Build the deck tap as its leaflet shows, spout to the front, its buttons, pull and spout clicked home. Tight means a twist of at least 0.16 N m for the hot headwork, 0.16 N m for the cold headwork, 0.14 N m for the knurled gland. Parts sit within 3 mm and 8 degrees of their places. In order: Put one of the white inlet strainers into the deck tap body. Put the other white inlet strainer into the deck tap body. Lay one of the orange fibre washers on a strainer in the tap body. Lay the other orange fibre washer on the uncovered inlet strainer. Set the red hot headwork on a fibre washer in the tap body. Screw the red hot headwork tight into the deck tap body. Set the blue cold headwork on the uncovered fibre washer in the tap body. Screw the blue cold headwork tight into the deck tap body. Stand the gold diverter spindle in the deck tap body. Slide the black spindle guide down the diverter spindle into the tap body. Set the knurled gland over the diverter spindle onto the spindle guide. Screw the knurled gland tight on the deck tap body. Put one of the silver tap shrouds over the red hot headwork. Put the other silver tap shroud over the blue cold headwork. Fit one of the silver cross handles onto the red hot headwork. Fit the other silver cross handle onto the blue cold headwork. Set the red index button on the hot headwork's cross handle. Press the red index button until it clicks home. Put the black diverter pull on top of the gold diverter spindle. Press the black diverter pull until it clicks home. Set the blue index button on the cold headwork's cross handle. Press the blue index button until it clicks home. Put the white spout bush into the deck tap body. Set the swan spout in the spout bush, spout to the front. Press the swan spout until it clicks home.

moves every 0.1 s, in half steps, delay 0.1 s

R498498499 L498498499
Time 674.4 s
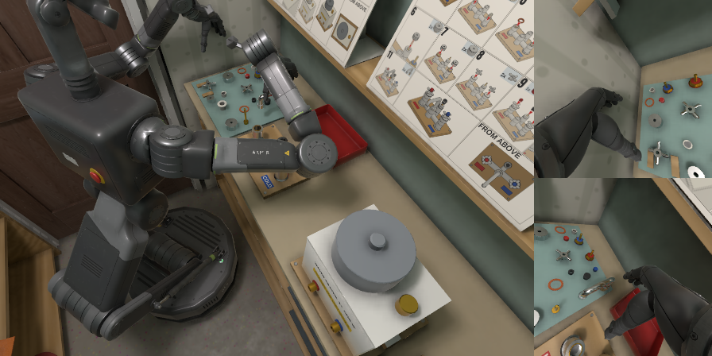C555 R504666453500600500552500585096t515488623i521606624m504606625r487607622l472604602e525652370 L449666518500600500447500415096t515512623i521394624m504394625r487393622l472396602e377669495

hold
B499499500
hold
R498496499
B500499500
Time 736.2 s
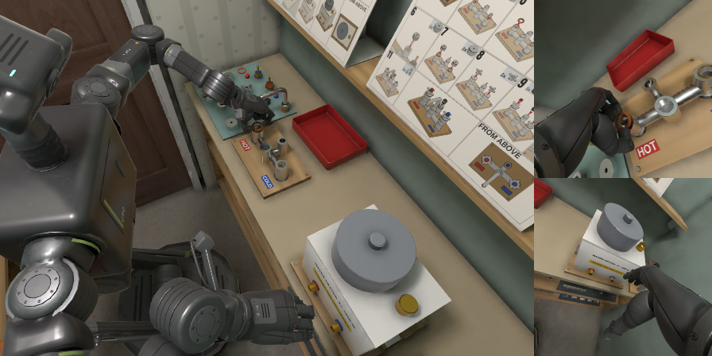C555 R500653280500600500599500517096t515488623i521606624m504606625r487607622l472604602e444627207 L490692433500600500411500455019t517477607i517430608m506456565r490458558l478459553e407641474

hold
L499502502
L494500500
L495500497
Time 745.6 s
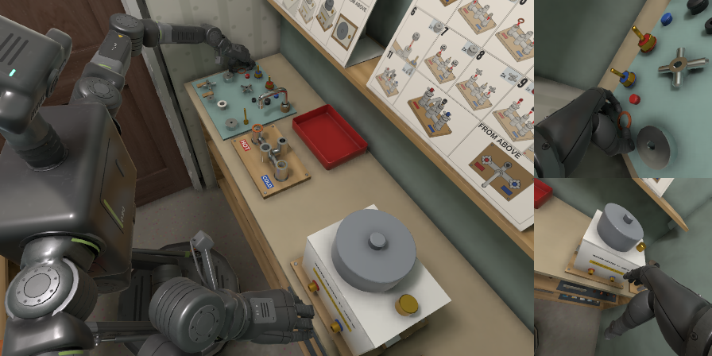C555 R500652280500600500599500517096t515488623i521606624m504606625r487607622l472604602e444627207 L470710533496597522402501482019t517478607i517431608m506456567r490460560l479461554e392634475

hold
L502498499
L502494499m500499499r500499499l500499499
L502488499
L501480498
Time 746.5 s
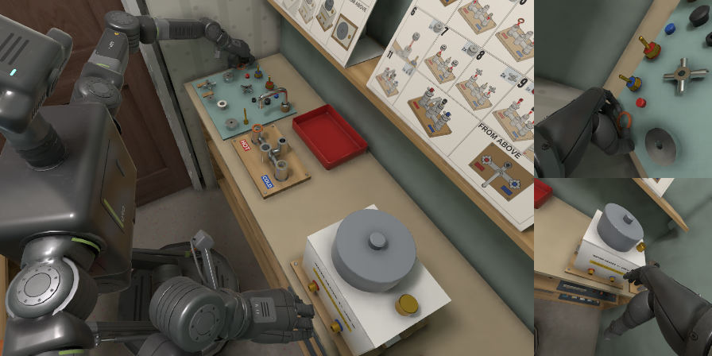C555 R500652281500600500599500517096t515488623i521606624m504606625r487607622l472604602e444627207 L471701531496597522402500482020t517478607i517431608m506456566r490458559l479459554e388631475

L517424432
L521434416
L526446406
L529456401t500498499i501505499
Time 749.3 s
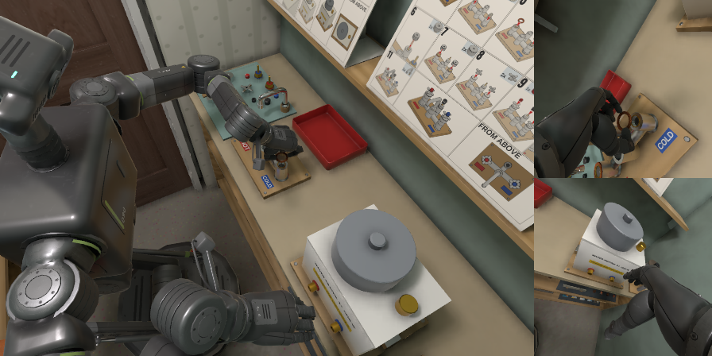C555 R500653280499600500599501517096t515488623i521606624m504606625r487607622l472604602e445628207 L509688395496597522402500481020t517478607i517431608m506456568r490459560l478459554e451653450

L498518501
hold
hold
hold
hold
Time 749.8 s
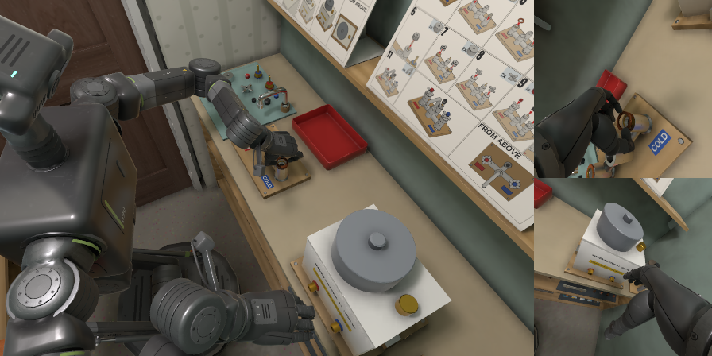C555 R500653280499600500599500517096t515488623i521606624m504606625r487607622l472604602e444628207 L509690395496597522402500482020t517478607i517431608m506456568r490459560l478459554e450654450

hold
L497498505
hold
hold
hold
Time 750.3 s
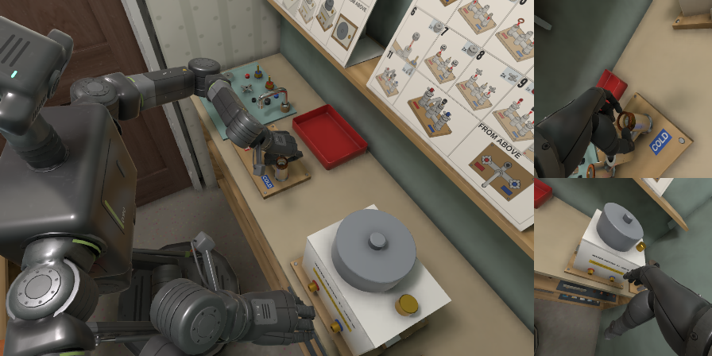C555 R500653280499600500599500517096t515488623i521606624m504606625r487607622l472604602e444628207 L509690396496597522402500482020t517478607i517431608m506456568r490459560l478459554e450654450

L499504502493500498500
L497508503489500497500
L497508505
L499504504
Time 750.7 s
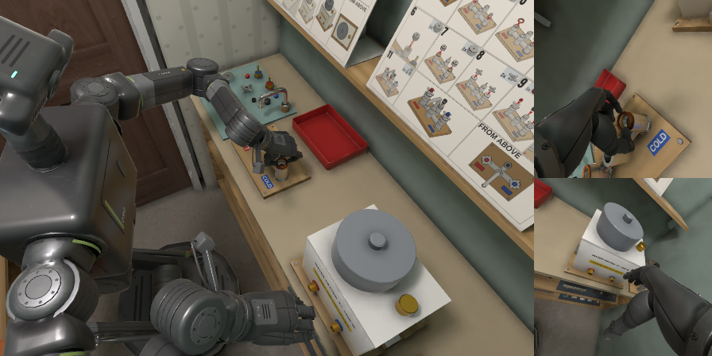C555 R500653280499600500599500517096t515488623i521606624m504606625r487607622l472604602e444628207 L509692396497598518402500482020t517478607i517431608m506456568r490459560l478459554e448655452

L499502502
L496502499
L495500497
L499500496
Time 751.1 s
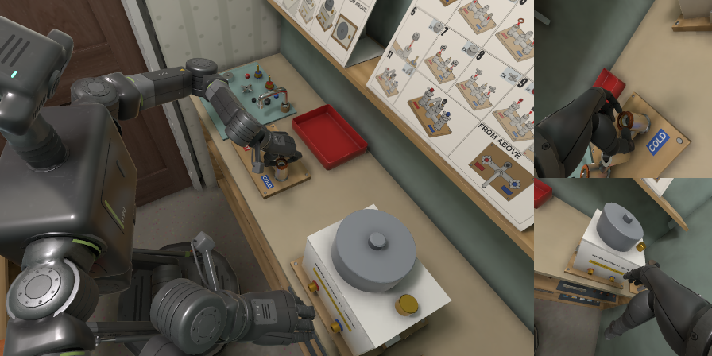C555 R500653280499600500599500517096t515488623i521606624m504606625r487607622l472604602e444628207 L508692396497598517402500482020t517478607i517431608m506456568r490459560l478459554e447655452

L501500498
L504500501
L502500506
hold
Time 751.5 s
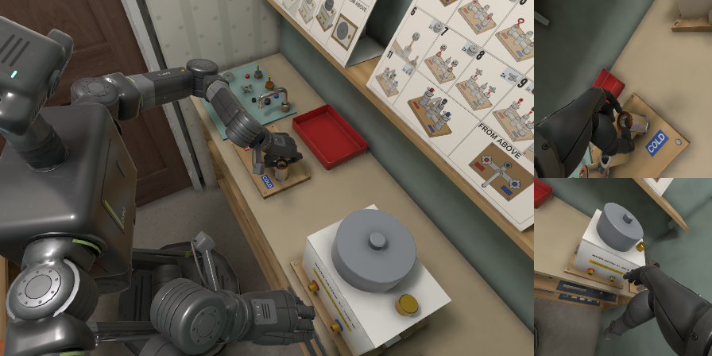C555 R500653280499600500599500517096t515488623i521606624m504606625r487607622l472604602e444628207 L509693395497598518402500482020t517478607i517431608m506456568r490459560l478459554e448656452

L495500506
L495500504
L496500501
L497500497
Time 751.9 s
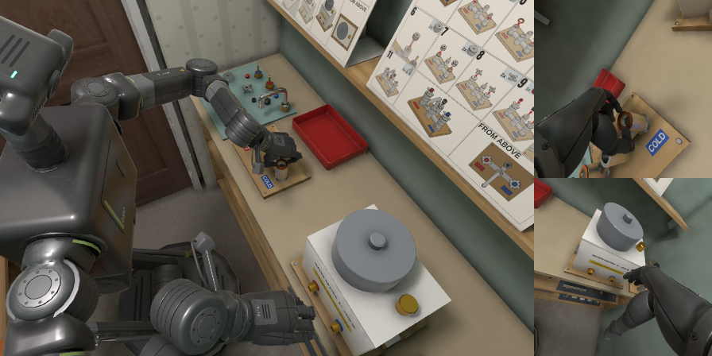C555 R500653280499600500599500517096t515488623i521606624m504606625r487607622l472604602e444628207 L508693396497598518402500482020t517478607i517431608m506456568r490459560l478459554e447656452

L498500499e502494499
L499500502
hold
hold
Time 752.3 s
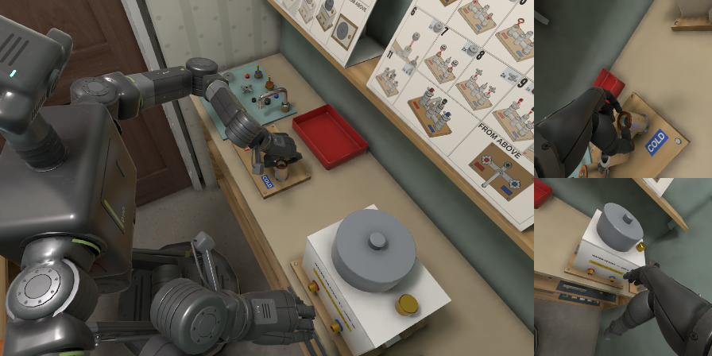C555 R500653280500600500599500517096t515488623i521606624m504606625r487607622l472604602e444627207 L508693396497598517402500482020t517478607i517431608m506456568r490459560l478459554e448655452

hold
Lt500499500i501502500
L499498502500502500500t500499500i500501500
Lt500501500i500499500
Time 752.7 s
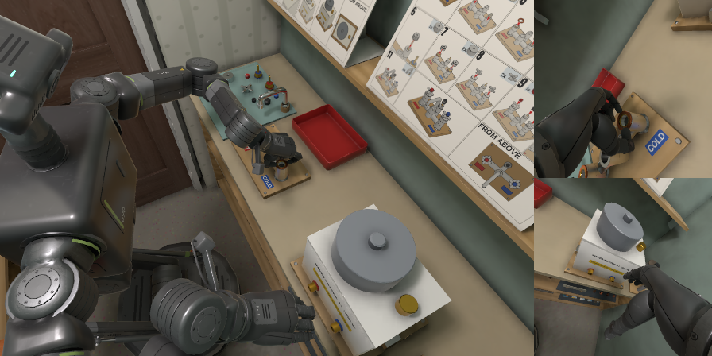C555 R500653280499600500599500517096t515488623i521606624m504606625r487607622l472604602e444627207 L508693396497598518402500482020t517478607i517431608m506456568r490459560l478459554e447655452

Lt500502500i500498500
Lt499503500i499497500
Lt499506500i499493499m500501503r500500502l500501502
Lt499504500m500501505l501502503
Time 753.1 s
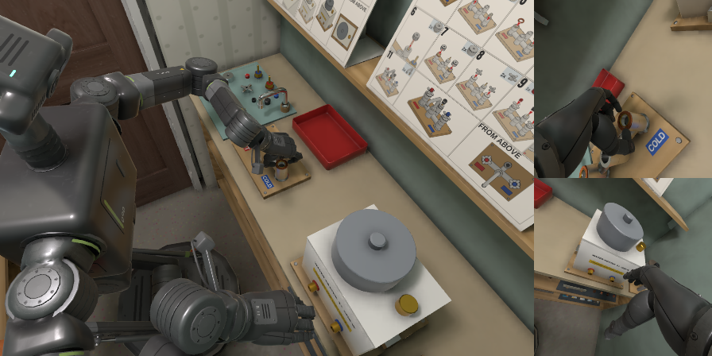C555 R500653280499600500599500517096t515488623i521606624m504606625r487607622l472604602e444627207 L508693396497598518402500483023t516480607i517428608m506456568r490459560l478459554e447655452

Lm500500505r500500502
Lr500500502l501501503
Lm500500502r500500502
Lr500500502
Lr500500502l500499501
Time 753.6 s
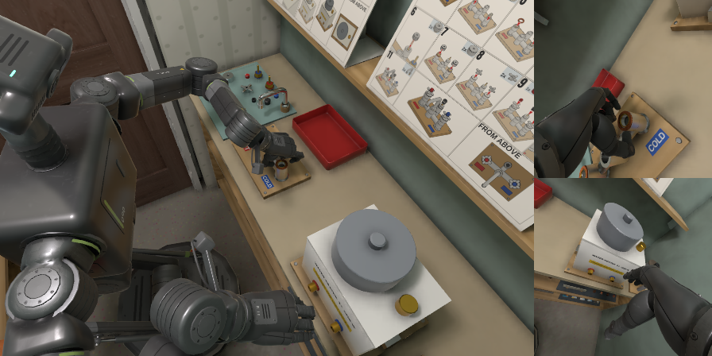C555 R500653280499600500599500517096t515488623i521606624m504606625r487607622l472604602e444627207 L508693396497598518402500483029t516484607i516423607m506457574r490459565l479461559e447655452

hold
L500494500r500501501
L500482500r500501501
L498470501
L498464501
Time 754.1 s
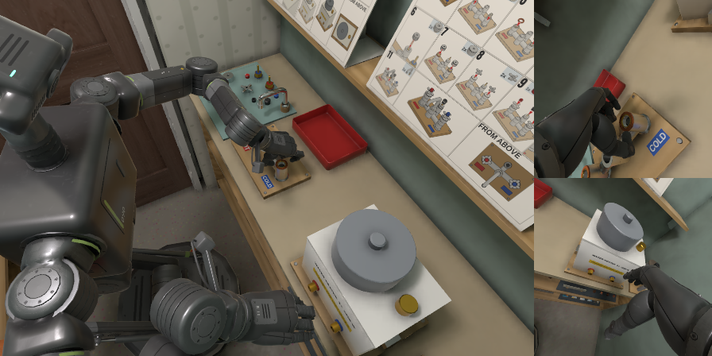C555 R500653280499600500599500517096t515488623i521606624m504606625r487607622l472604602e444627207 L509691396497598518402500482029t516484607i516423607m506457574r490460566l478461559e448655452

L498466501
L499474502
L499482502
hold
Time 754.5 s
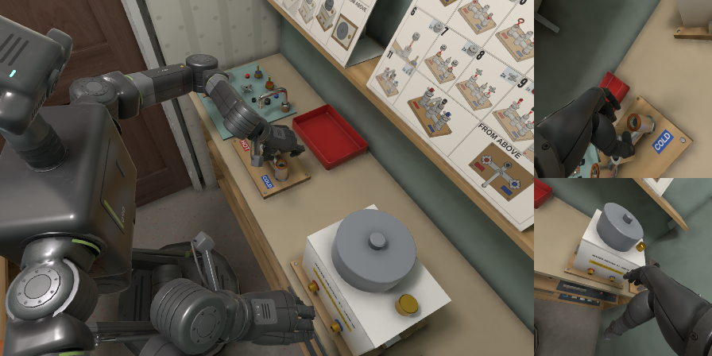C555 R500653280499600500599500517096t515488623i521606624m504606625r487607622l472604602e444627207 L508685396497598517402500483029t516484607i516423607m506457574r490460566l479461559e449652452

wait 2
Li500500501
Lt501502503i500497506m500500504
Lt502509512i501488514m499498521
Lt501518516i503478515m499477542
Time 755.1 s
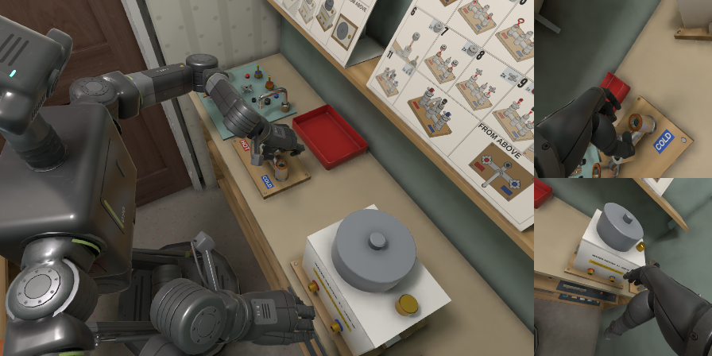C555 R500653280499600500599500517096t515488623i521606624m504606625r487607622l472604602e444627207 L508685396497598518402500482031t516485609i516420612m506457577r490460566l479461559e449652452

Lt497524511i505478509m500445543
Lt499518504i505489503m501447526
Lt500510500i505495500m501465508
Lt500504499m501484500
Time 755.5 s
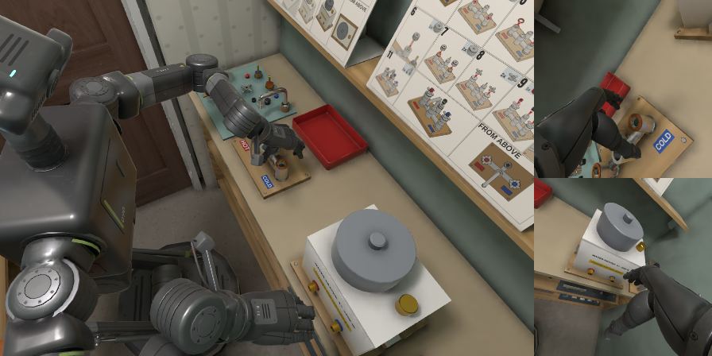C555 R500653280499600500599500517096t515488623i521606624m504606625r487607622l472604602e444627207 L508685396497598518402500482096t516511623i522396625m506401626r490460566l479461559e449652452

hold
L499496502t499497501i500505501m500502499
L499484511t499492501i500511501m500510500
L497472526498500501500t500486501i500512500m500512500
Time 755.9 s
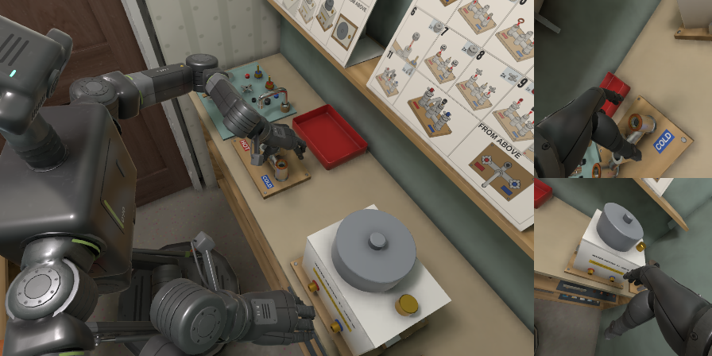C555 R500653280499600500599500517096t515488623i521606624m504606625r487607622l472604602e444627207 L508684396497598518402500483096t515511623i523398625m506398625r490460566l479461559e449652452

L495466554t500487500i500511500m500512500
L491468582496498499500t500488500i500512500m500512500
L491472601495496497500t500488500i500513500m500512500e426470560
L489478610496496499500t500486500i500512500m500512500
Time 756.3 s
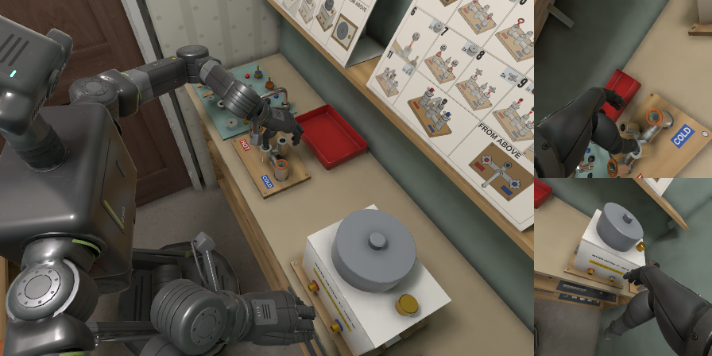C555 R500653280499600500599500517096t515488623i521606624m504606625r487607622l472604602e444627207 L507678411497599515402500481060t515492624i523417625m506416625r490460566l479461559e439647462

L490482612494498500500t500496500i501500500m500501500
L489488610493498498500t500493500i500502500m500502500r500500498l500500498
L492492611493496498500t500498500i500504500m500504500r500499500l501500500
L492494611494496500500t500497500m500505500r500500501
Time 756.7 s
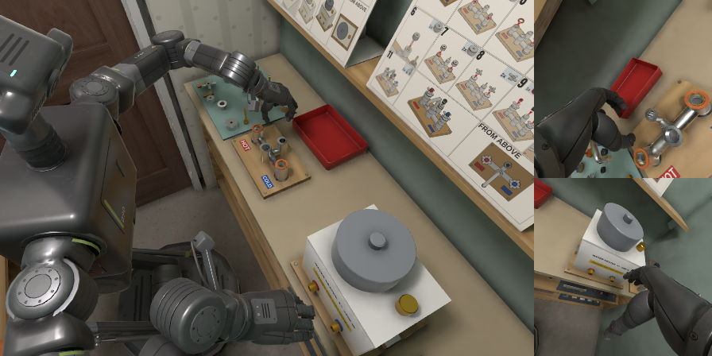C555 R500653280499600500599500517096t515488623i521606624m504606625r487607622l472604602e444627207 L506675430498599511402500480048t515484624i524421625m506420625r490460565l478461558e425643469

L492496611494496500500t500498500i500501500m500501500r500500501l500500501
L491500609495496497500t500493499i500503499m500502499r500500498l500500499
L491502609495496497500t500499500i500501500m500501500r500500499l500500501
L490504612493496498500t500497500i500503500m500503500l500500499
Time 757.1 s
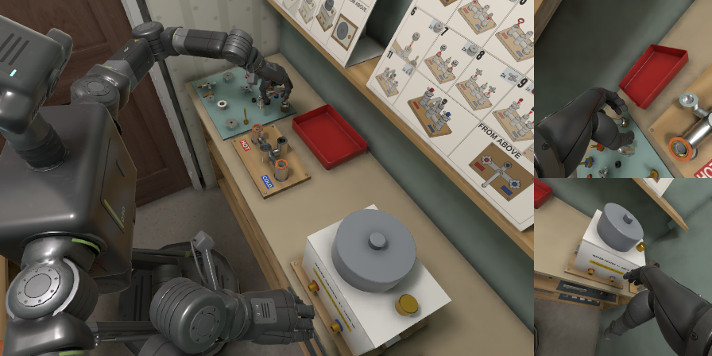C555 R500653280500600500599500517096t515488623i521606624m504606625r487607622l472604602e444627207 L504675455498600507403500477038t515479624i524426625m506425625r490460565l479461559e407638474

L492504611493496498500t500503500i500499500m500500501r500500501l500500501
L491508609495496497500t500502500i500499500r500500501
L491512609495498497500m500499500
L491516609496498499500
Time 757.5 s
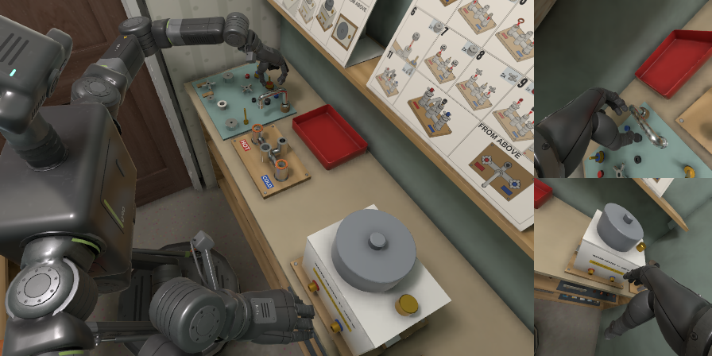C555 R500652280500600500599500517096t515488623i521606624m504606625r487607622l472604602e444627207 L502677475499600503403500475040t515481624i524426625m506425626r490460566l478461560e401636475

L493520607498498499500
L493526600498496499500e500496500
L494532583e504500499
L494534564
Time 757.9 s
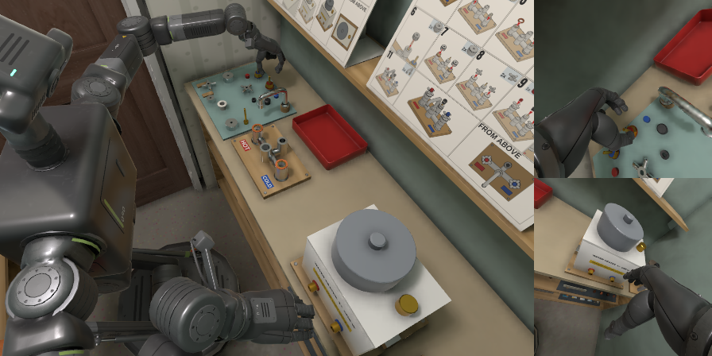C555 R500652280500600500599500517096t515488623i521606624m504606625r487607622l472604602e444628207 L500682498500600500404500473041t515481624i524426625m506425625r490460566l478461560e400635475

L497534539
L499528519
L500516506
hold
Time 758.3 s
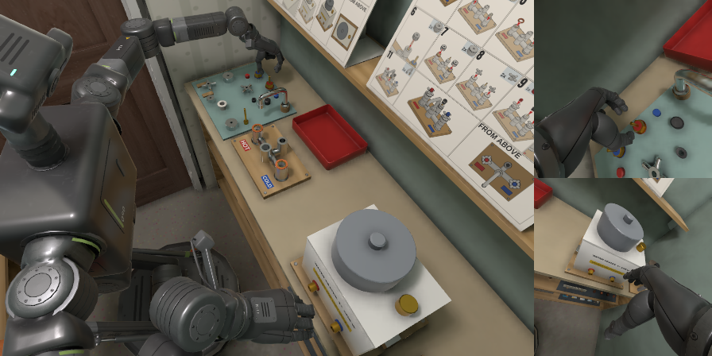C555 R500652281500600500599500517096t515488623i521606624m504606625r487607622l472604602e444627207 L499689504500600500404500473041t515481624i524426625m506425625r490460566l478461560e402637475

hold
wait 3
L501496498
hold
hold
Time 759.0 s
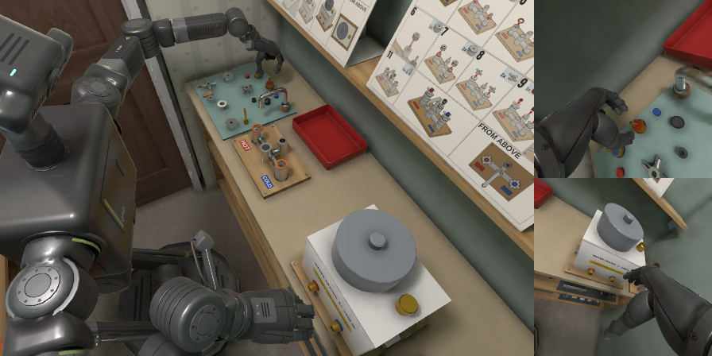C555 R500652280500600500599500517096t515488623i521606624m504606625r487607622l472604602e444627207 L499688504500600500404500473041t515481624i524426625m506425625r490460566l478461560e402637475

L501498498
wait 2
L499520498
L499542498
L500558500
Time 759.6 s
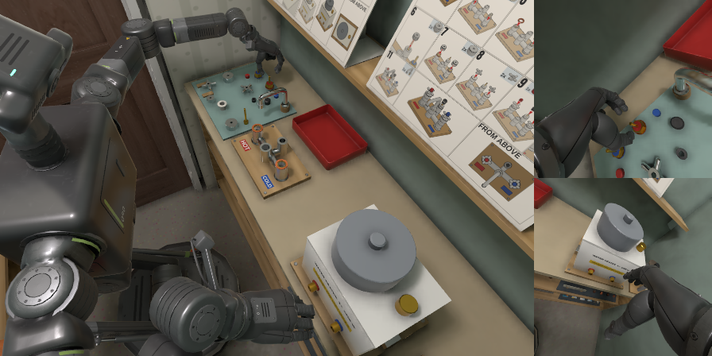C555 R500652280500600500599500517096t515488623i521606624m504606625r487607622l472604602e444627207 L500690504500600500404500473041t515481624i524426625m506425625r490460566l478461560e402637475

L502556499t500497500i500502500m500503500
L502544499t500495500i500505500m500505500
L499528498m500505500
L500512500t500496500i500505500m500505500
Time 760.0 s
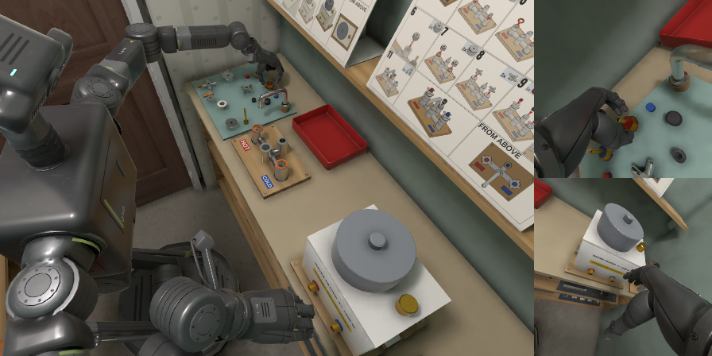C555 R500652281500600500599500517096t515488623i521606624m504606625r487607622l472604602e444627207 L500701504500600500404500473036t515478624i524428625m506428625r490460566l478461560e403640474

Lt500501500i500505500m500505500
Li500504500m500505500
Lt500502500i500505500m500505500
L499498498i500505500m500505500
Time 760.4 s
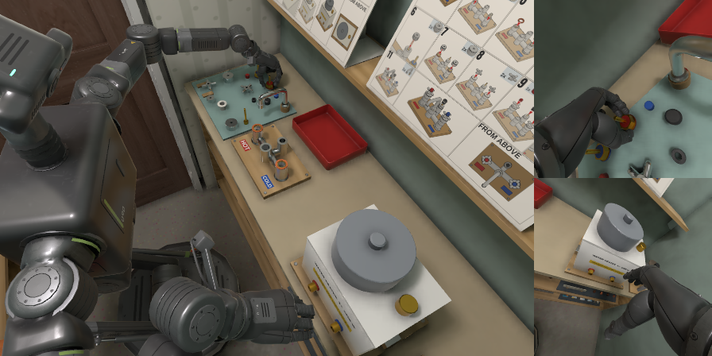C555 R500652280500600500599500517096t515488623i521606624m504606625r487607622l472604602e444627207 L500703504500600500404500473028t515477624i524434625m506434625r490460566l478461560e404641474

Li500505500m500505500
Li500505500m500500499
Lt501493499i500502499m500502499
Lt501483497i499505498m500506497r500500498l501500498
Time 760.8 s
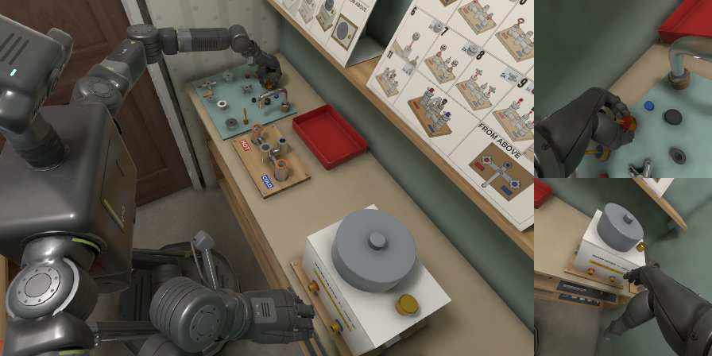C555 R500652280500600500599500517096t515488623i521606624m504606625r487607622l472604602e444627207 L500703504500600500404500473026t515479624i524439626m506438626r490460566l478461560e403641474

Lt502480496i498506497m500508497r500500497
Lt501483496i498507497r500500497l501500497
Lt501482496i498509498m499509497r500500497
Li499510497r500500497l501500498
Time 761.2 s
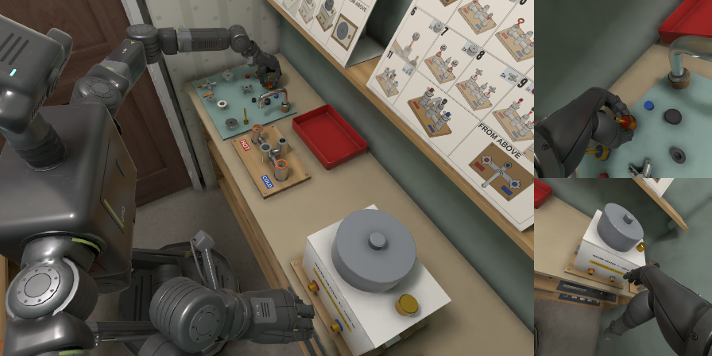C555 R500652280500600500599500517096t515488623i521606624m504606625r487607622l472604602e444627207 L500703504500600500404500473023t515476624i523438625m506438625r490460563l479461557e403641474

L502494499t501482495m500510496r500500497l500500498
L500490500t501481495m500510496r500500497l500500498
L499480498t501480495l500500498
L499464498500496500500r500499497l500499498
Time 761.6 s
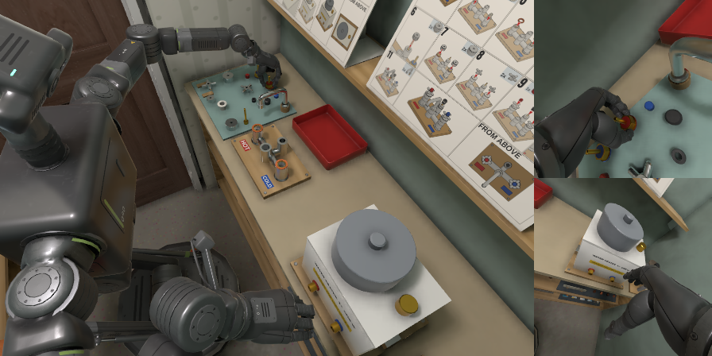C555 R500653281500600500599500517096t515488623i521606624m504606625r487607622l472604602e444627207 L500702504500600500404500473022t515476624i524439625m506439625r490460559l479461554e403641474

L500446492500486500500t502479494i498510497l500499498
L497430484500476500500t502478493m500511495l500499498
L496424472500468500500t503475493i498512496m500512495r499499499
L493430464500464500500l500499499
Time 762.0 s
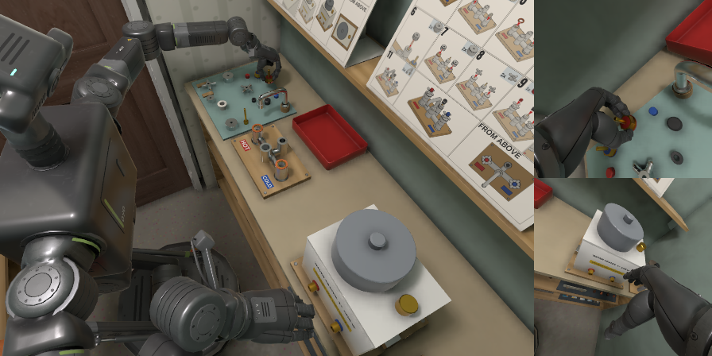C555 R500652281500600500599500517096t515488623i521606624m504606625r487607622l472604602e444627207 L500693502500600500407500464022t515476624i524439625m506439625r490459557l478459552e401638475

L493442456500462500500t502476493r500498499
L492452454500462500500
L494460452500462500500
L493466450501464502500
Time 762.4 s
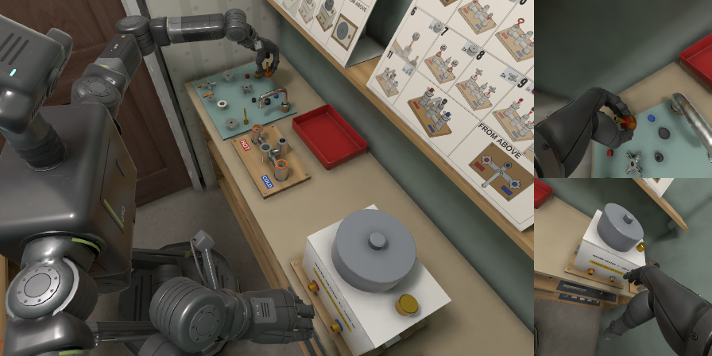C555 R500652280500600500599500517096t515488623i521606624m504606625r487607622l472604602e444627207 L498681494501600500419500441022t515476624i525439625m507438625r490457556l478458551e399635475

L493472448499464502500
L493476448498462501500
L495478447500462500500
L493482448501462502500
